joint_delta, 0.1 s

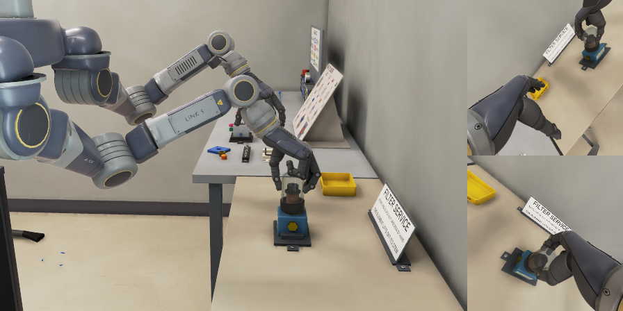R joints -68 65 51 70 -63 -78 21, 545 110 119, 0 0 -100, 99 -11 0, 41, tips 16 19 124, 24 76 125, 5 75 125, -10 40 63, -21 39 57. L joints 73 71 -54 90 80 -89 -18, 487 391 194, 0 0 -100, -91 42 0, 96, tips 15 12 123, 21 -106 124, 4 -106 125, -13 -107 122, -28 -104 102. Torso joints 576. Base. Camera 401 -905 491, 2 96 -28, 100 -2 -1

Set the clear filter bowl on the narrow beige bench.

R534480509566711493168485t502534489i497480496m500481495r500500498l500501498 L500501501499501499500500
